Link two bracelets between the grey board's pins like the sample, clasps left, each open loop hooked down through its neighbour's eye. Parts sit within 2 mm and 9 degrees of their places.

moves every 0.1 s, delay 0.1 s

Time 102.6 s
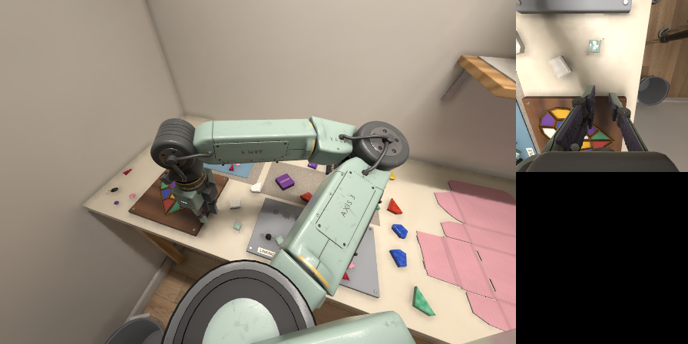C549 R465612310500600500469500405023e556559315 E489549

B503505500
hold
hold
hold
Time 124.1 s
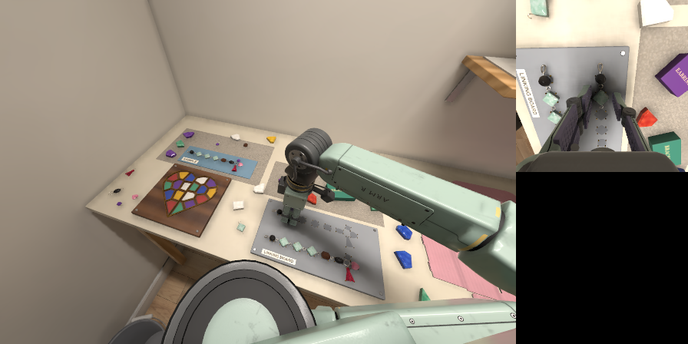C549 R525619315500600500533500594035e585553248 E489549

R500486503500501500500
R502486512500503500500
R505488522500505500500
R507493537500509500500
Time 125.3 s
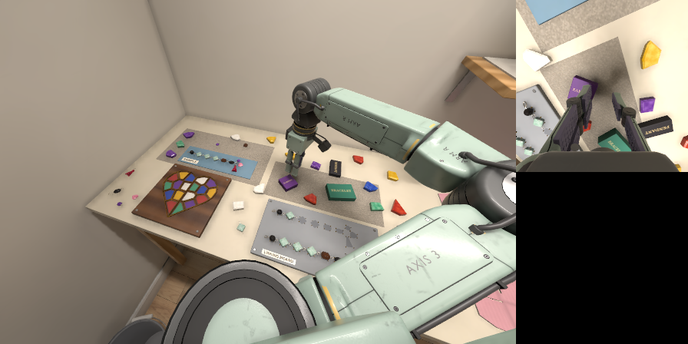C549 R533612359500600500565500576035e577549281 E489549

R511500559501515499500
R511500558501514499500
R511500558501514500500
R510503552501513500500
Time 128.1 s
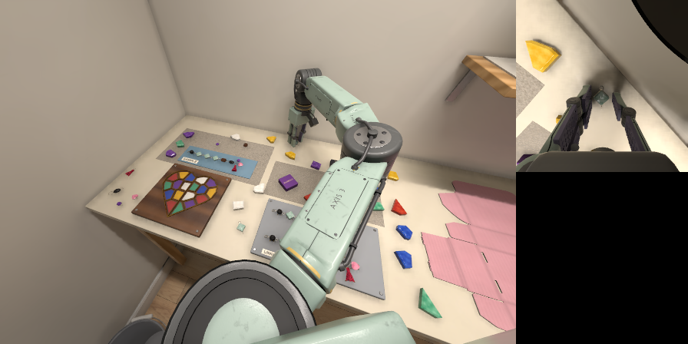C549 R541622405500600500588500547035e554560316 E489549

hold
hold
hold
hold
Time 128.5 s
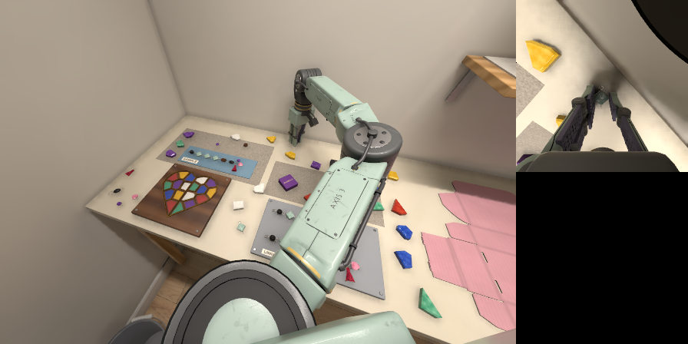C549 R541622405500600500588500547023e554560316 E489549

R500497500500500500496
R500492500
R500485500
R500480500
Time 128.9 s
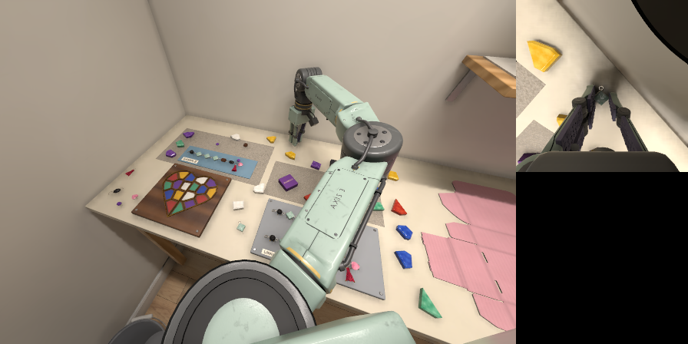C549 R541621405500600500588500547022e554559316 E489549

R500479500
R500482500
R500488500
hold
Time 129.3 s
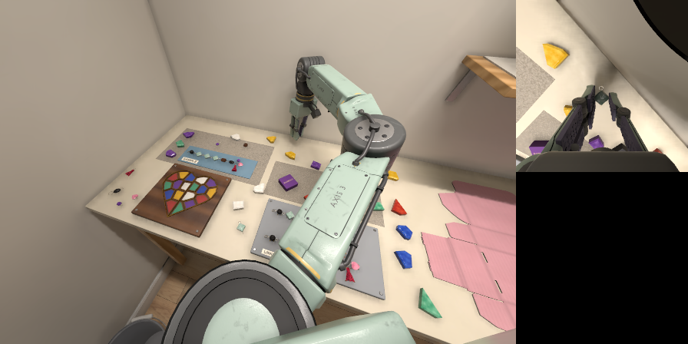C549 R541613405500600500588500547022e553556315 E489549

hold
hold
B499501496
B496504484
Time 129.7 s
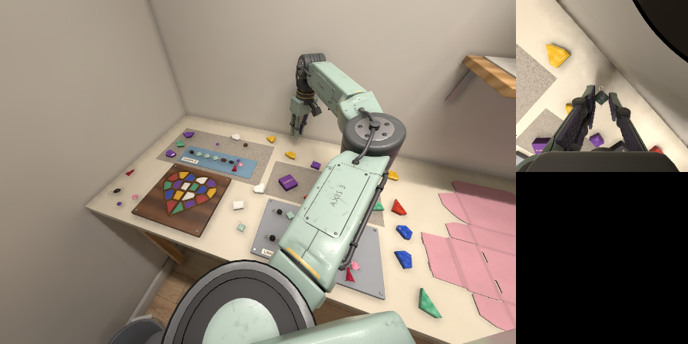C549 R541612405500600500588500547022e553555315 E489549

B492509467
B488514451
B485518439
B484520434
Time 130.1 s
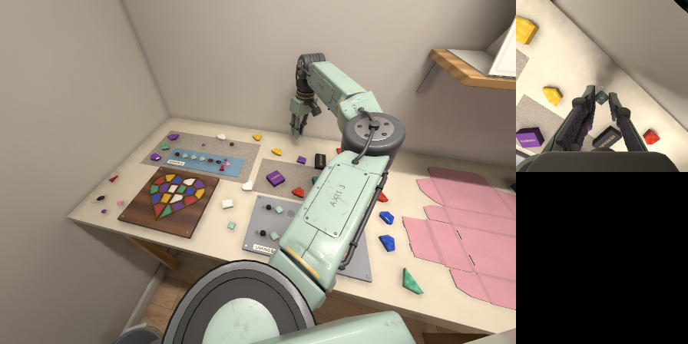C549 R541612405500600500588500547022e551555317 E489549

B484520432
B485518437
B487515447
B491511462
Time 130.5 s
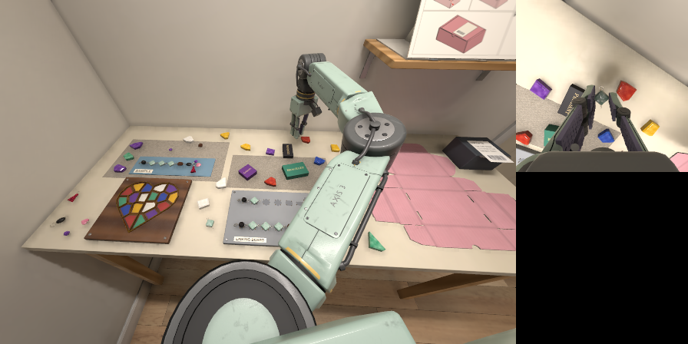C549 R541612405500600500588500547022e551555317 E489549

B495506479
hold
hold
hold
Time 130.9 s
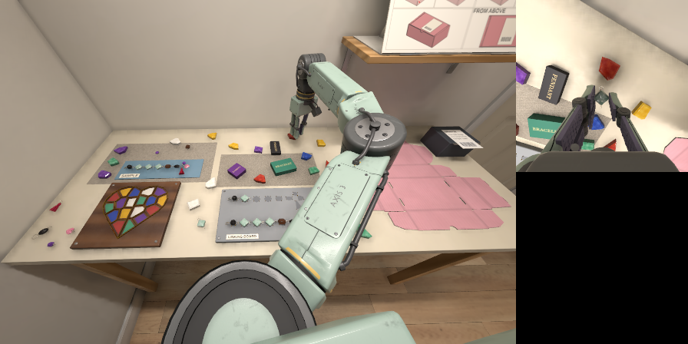C549 R541612405500600500588500547022e553555315 E489549

hold
hold
R499500497500496500500
R496500494500490500500
R493500489500481500500
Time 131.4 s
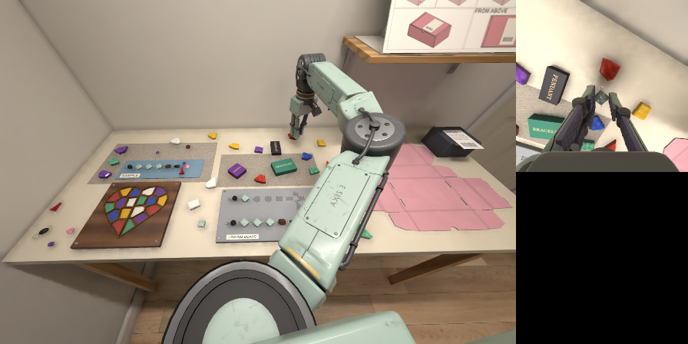C549 R541612405500600500587500549022e553555315 E489549

R491500483500473500500
R488500479500466500500
R486499475500460500500
R485500474499458500500
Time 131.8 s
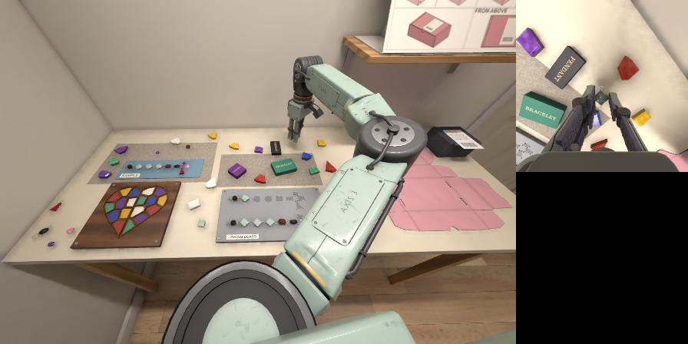C549 R537612398501600501565499576022e559554310 E489549

R486500475499458500500
R486501475499458500500
R486500474499457500500
R485500474499458500500
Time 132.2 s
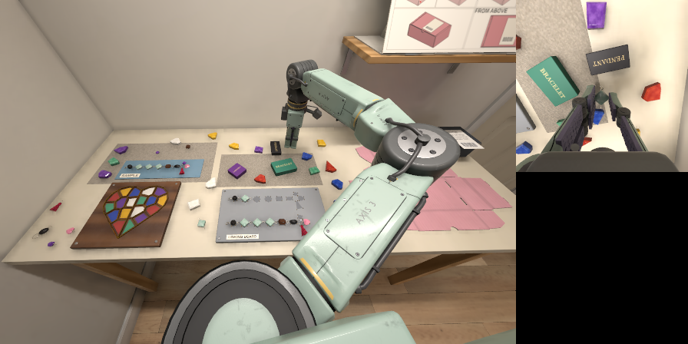C549 R531612388501600501510499600022e565553303 E489549

R485500474499458500500
R485500474499458500500
R485500474499457501500e511509488
R486500475499458501500
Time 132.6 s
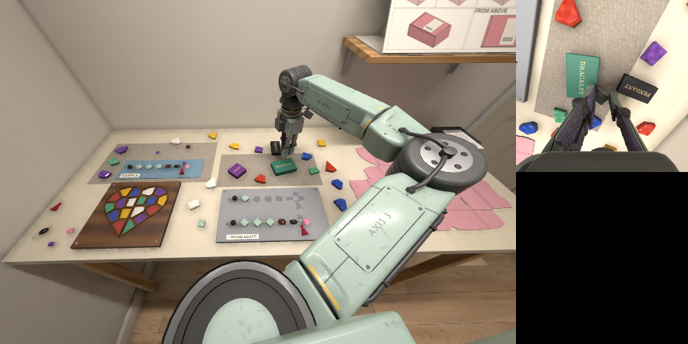C549 R525612376501600501451500587022e569554297 E489549

R486501475499459500500
R485500474500458500500
R485501474500458500500
R486500475499458500500
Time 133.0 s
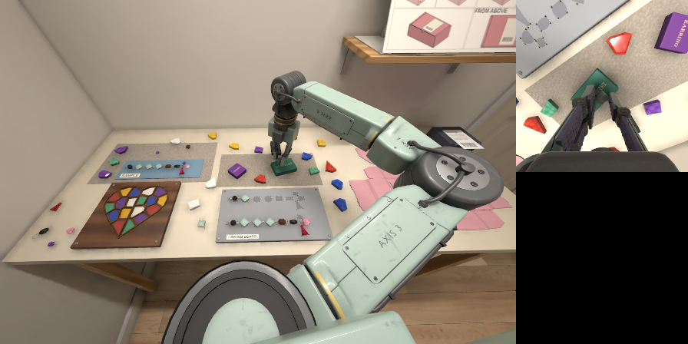C549 R519612366500600501410500543022e573557293 E489549

R485500474499457500500
R485500474499458500500
R486501474499458500500
R486500475499459500500
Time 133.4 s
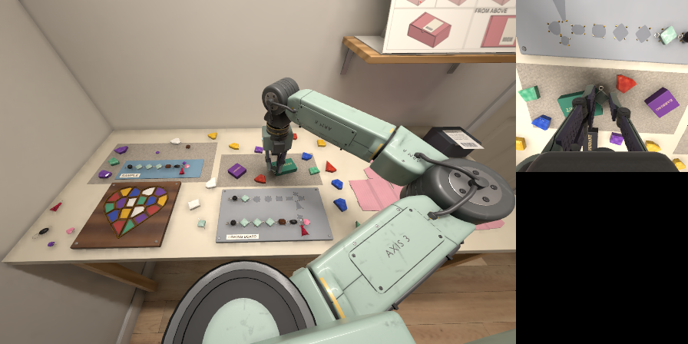C549 R513612355500600501401500484022e576560290 E489549

R485500474499458500500e504511497
R485500474500458500500e503512498
R485501474500457500500e502512499
R486501474499457500500e502510499
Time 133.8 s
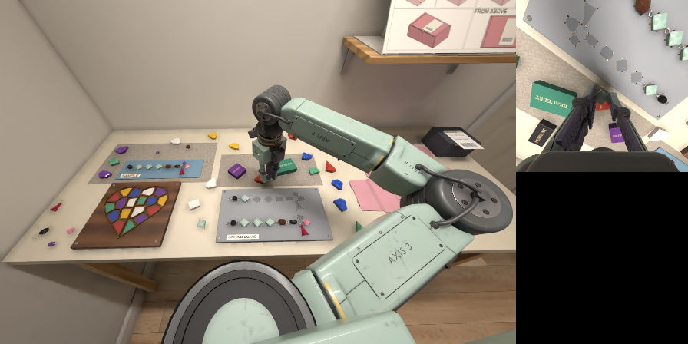C549 R507612344500600501428501431022e578564288 E489549

R486501475499458499500e501493496
R487503477499462500500e500490496
R489506480499468500500
R491510486500476500500
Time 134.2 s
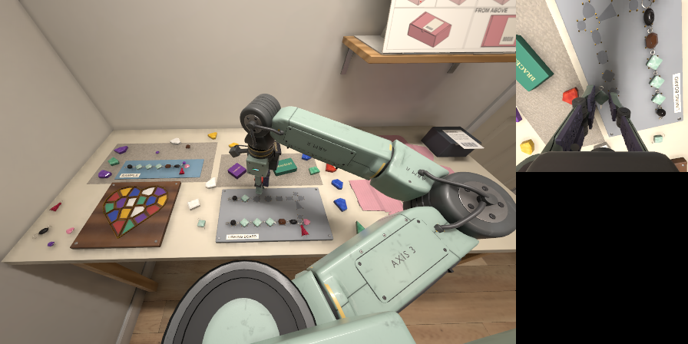C549 R502612334501600501478501402022e578563287 E489549

R494511492500485500500
R497509496500493500500
R500507499
hold
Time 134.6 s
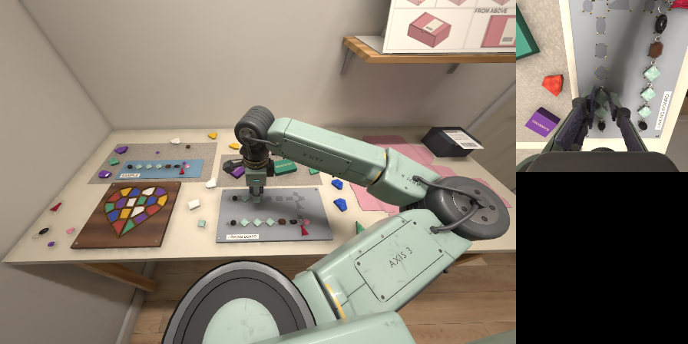C549 R499616329500600501503501400022e578566287 E489549

hold
hold
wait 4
R500501500499500500500
hold
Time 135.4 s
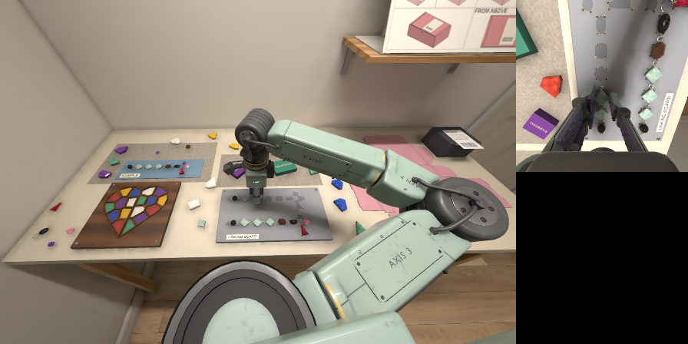C549 R499617329500600501503501400022e579567287 E489549

R500503500
R500504500
R500504500
R500503500
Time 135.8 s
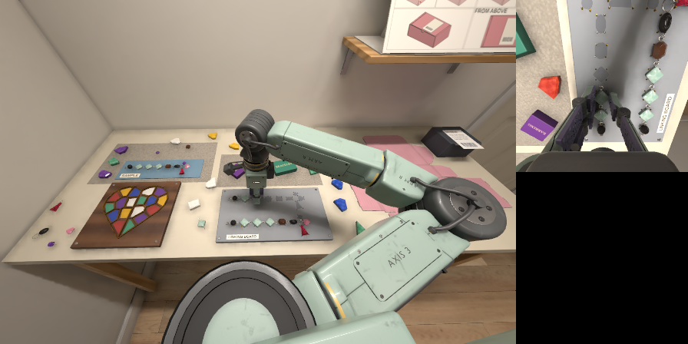C549 R499618329500600500503500400022e579567287 E489549

hold
hold
R500500500500500500510
R500500500500500500509
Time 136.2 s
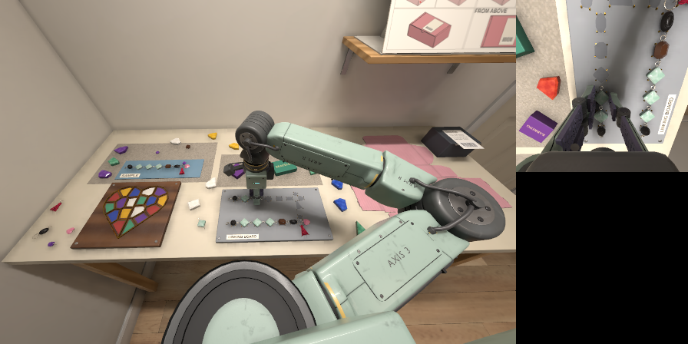C549 R499619329500600500503500400022e579567287 E489549

hold
hold
hold
R500497500
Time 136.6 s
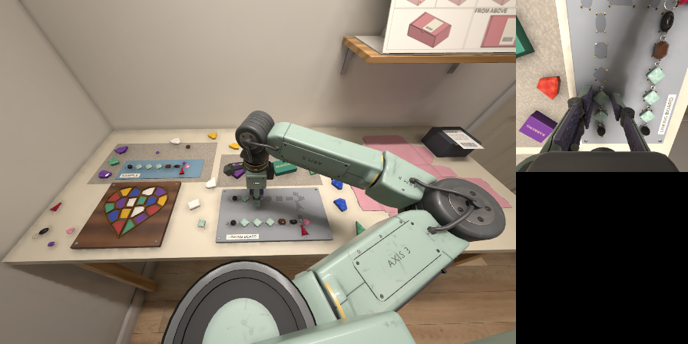C549 R499619329500600500503500400032e579567287 E489549

R500493500
R500488500
R500485500
R500486500
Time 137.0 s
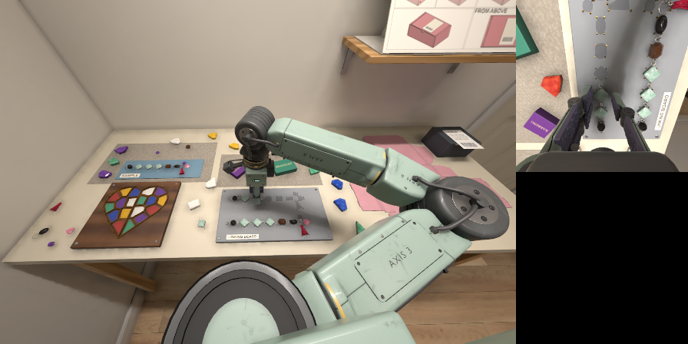C549 R499616329500600500503500400032e578566287 E489549

R500490500
R500495500
hold
hold
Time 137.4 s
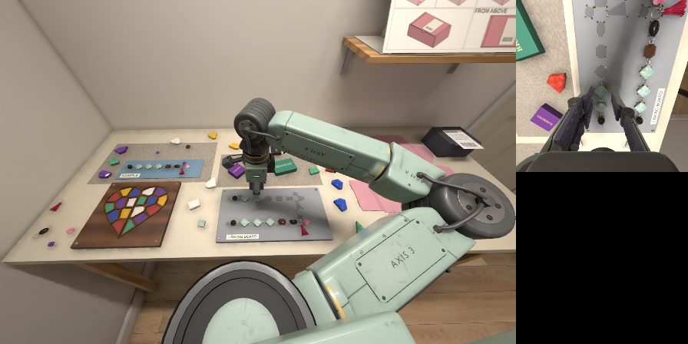C549 R499612329500600500503500400032e578564287 E489549

R495500498500503500500
R489500494500507500500
R478500489500514500500
R468500484500521500500
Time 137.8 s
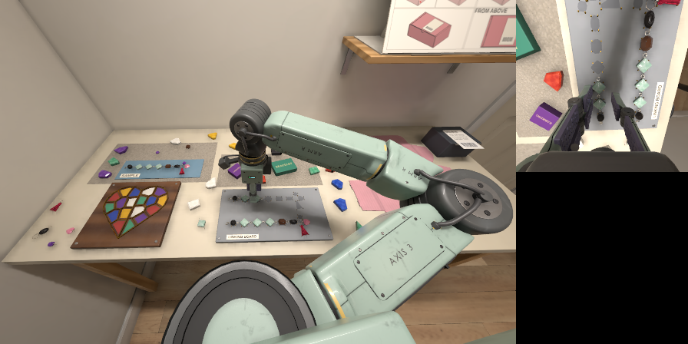C549 R496612328500600500496500400032e577563288 E489549

R458500480500526500500
R452500477500530501500
R451500476500532501500
R451501476500532501500e463473532
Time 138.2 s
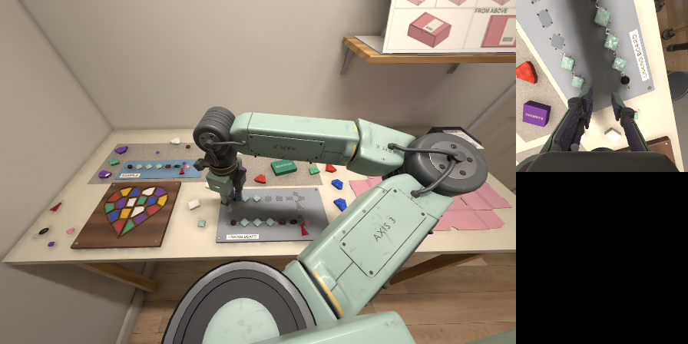C549 R479612319500600500458500409032e569554298 E489549

R455503478500529501500e462489535
R461506481500525501500e465497532
R471508486500519501500e472498523
R482509492500512500500
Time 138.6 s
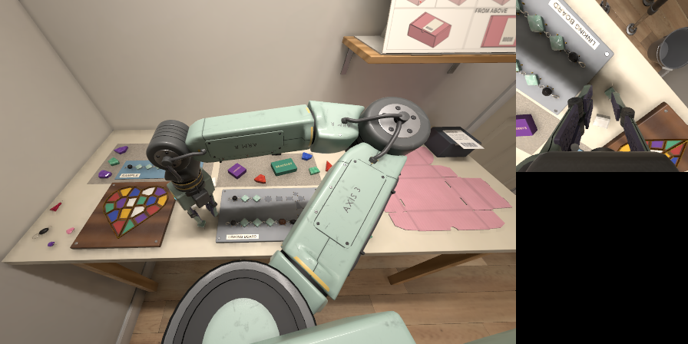C549 R461614310500600500427500432032e553547312 E489549

R492508496
R497507499500502501500
hold
hold
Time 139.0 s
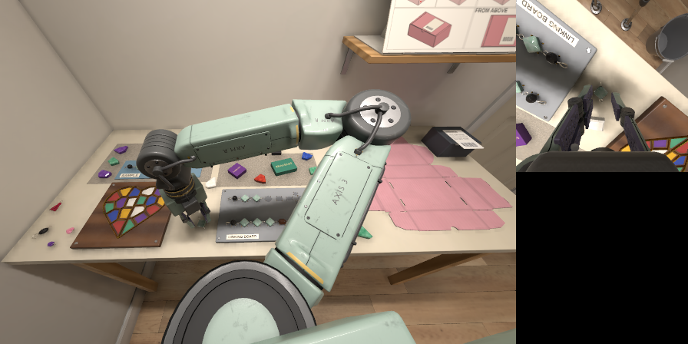C549 R458617309500600500422500438032e547545316 E489549

hold
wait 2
R501502500500499500500
R501504500
R500507500499499500500
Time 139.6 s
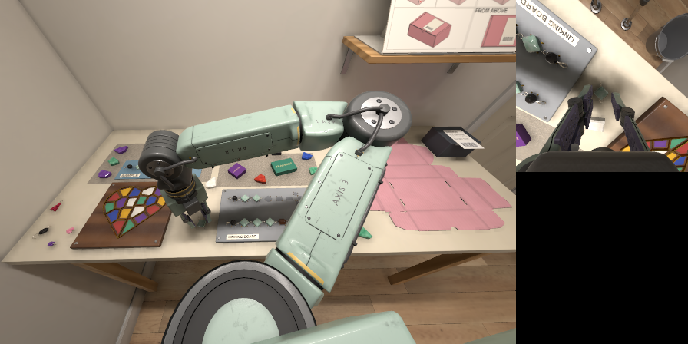C549 R458617309500600500422500437032e548546316 E489549

R500509500
R500510500
R500508500
R500505500
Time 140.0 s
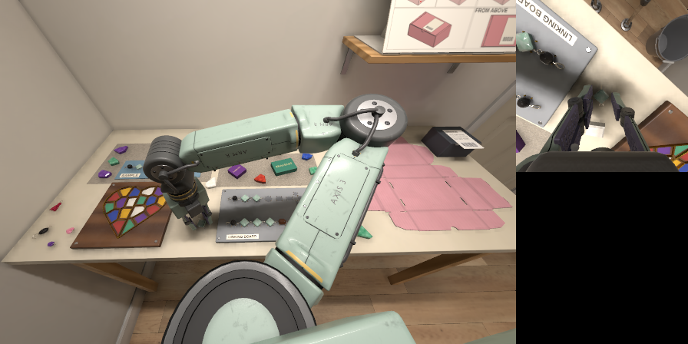C549 R458621309500600500423500437032e548548317 E489549

R500503500
hold
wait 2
R500500500500499500488
hold
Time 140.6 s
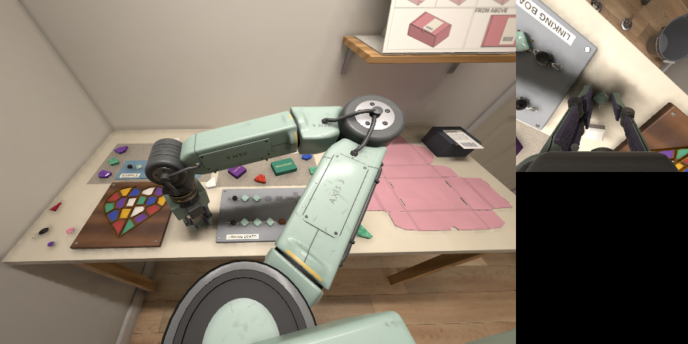C549 R458622309500600500423500437032e548548317 E489549

hold
hold
hold
hold
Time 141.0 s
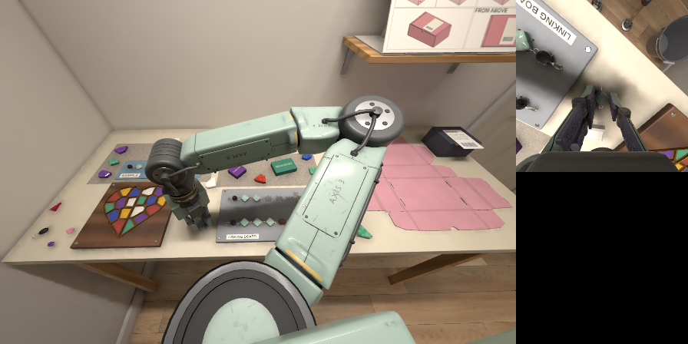C549 R458622309500600500423500436023e548548317 E489549

R500498500500500500496
R500494500
R501488500500501500500
R501483500
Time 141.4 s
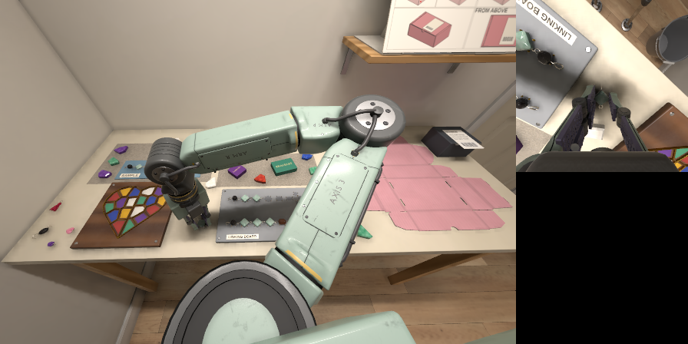C549 R458621309500600500423500436023e548548317 E489549

R504482502500505500500
R509483504500512500500e510498491
R517486507500522500500e518509489
R524493510500530500500e524509483
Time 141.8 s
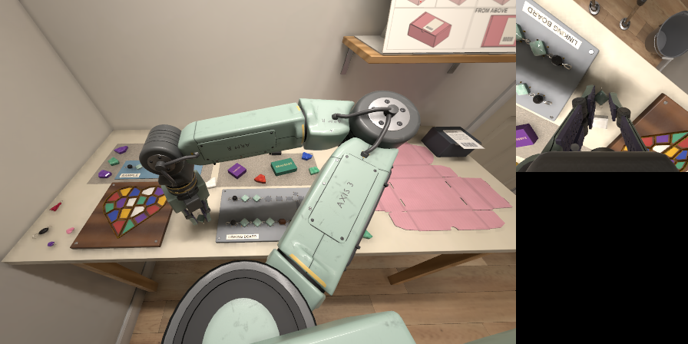C549 R460614309500600500418500443022e551546314 E489549

R529498512500536500500e527500474
R532499513500539499500e526492469
R532500513500541499500
R532500514500542500500e523500470
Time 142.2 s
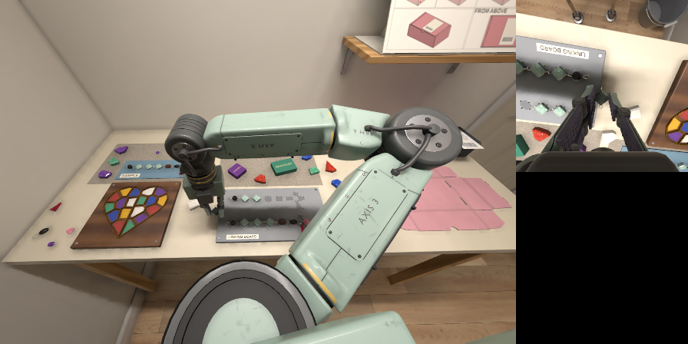C549 R471612314500600500401500489022e562547304 E489549

R533500514500541500500e523511474
R533500514500541500500e520507473
R533500514500542499500e516495470
R533500514501542499500e512490469
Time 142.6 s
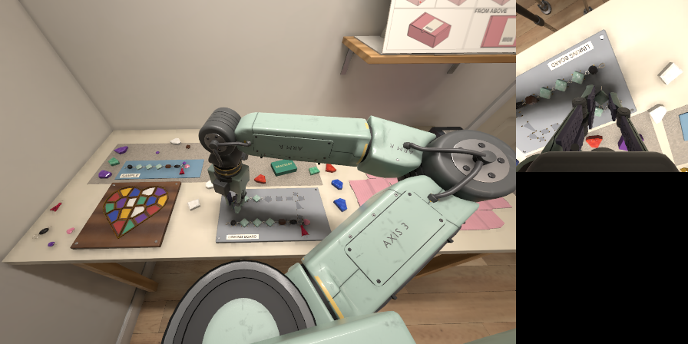C549 R485612320499600500412499547022e571549292 E489549

R533500514501542499500e512496472
R533500514500541500500e513509478
R531502513500539500500e511509481
R528505511500536500500e507502482
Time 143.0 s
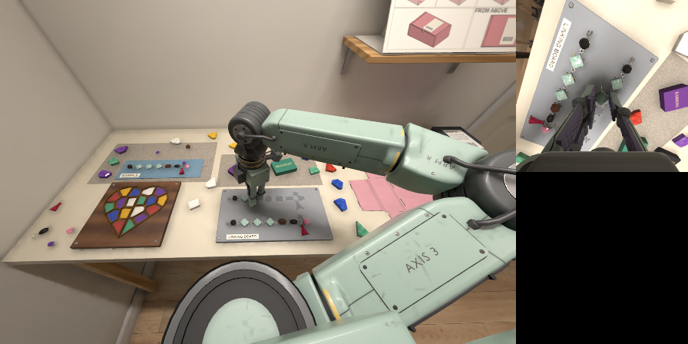C549 R499612326500600500454500589022e577548280 E489549

R522508509500528499500
R515510506500519499500
R508510503500510500500
R503508501
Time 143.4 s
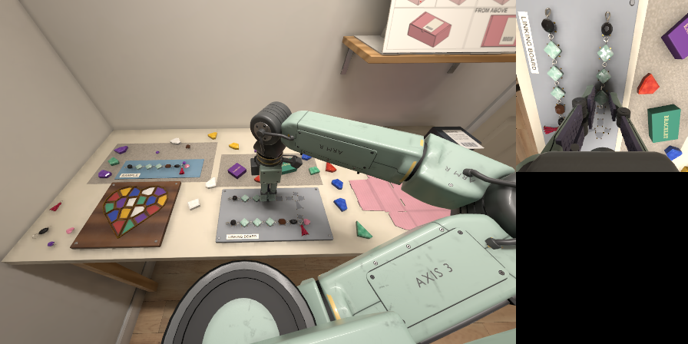C549 R508615330500600500493500600022e579548275 E489549

R500505500
hold
hold
hold
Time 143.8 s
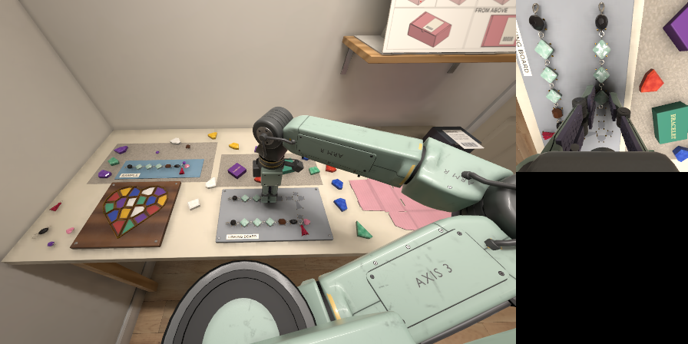C549 R509617330500600500497500600022e580549274 E489549

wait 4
R501501501500499499500
R501502501500498499500
R500503500500498500500
R500503500
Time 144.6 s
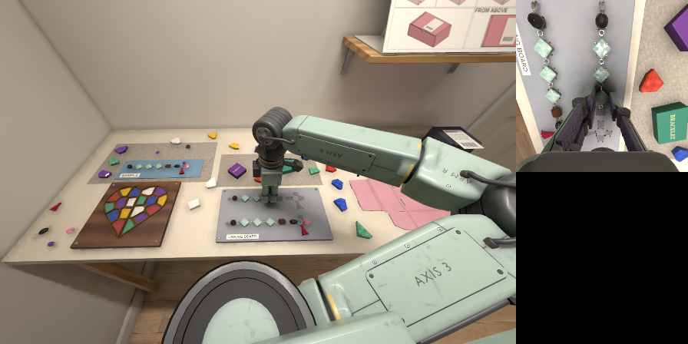C549 R509617331501600500495500600022e579549275 E489549

R500503500500499500500
R500503500
hold
hold
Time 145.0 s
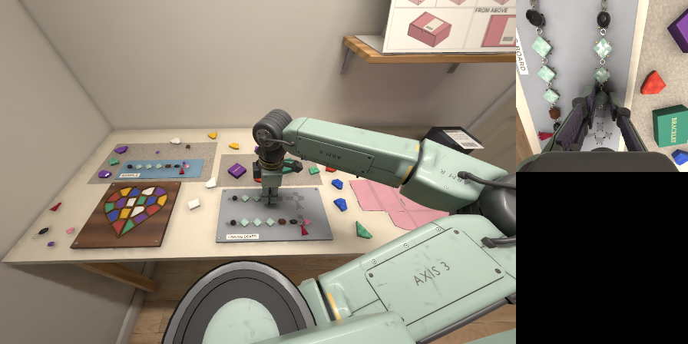C549 R509619331500600500494500600022e580549275 E489549

hold
R500500500500500500510
R500500500500500500509
hold
hold
